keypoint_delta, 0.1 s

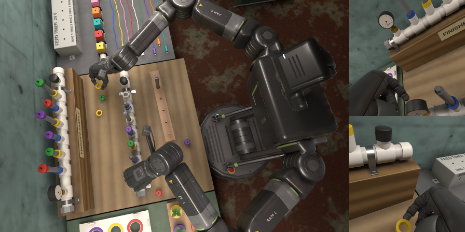R -319 915 400, -25 88 -40, -84 1 54, 12, tips 15 28 124, 15 65 125, 7 44 69, -10 40 61, -21 39 56. L -119 827 31, 0 100 0, 90 0 44, 24, tips 15 -20 124, 15 -75 126, 7 -43 74, -10 -41 66, -22 -39 59. Base. Camera 991, 0 96 28, 100 0 0

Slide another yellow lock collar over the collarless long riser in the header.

R512472476523500499538500476t500505499i500496499m500500497r500501498l500501499 L500500500t500500500i500500500m499500500r500500500l501500500 B500500500
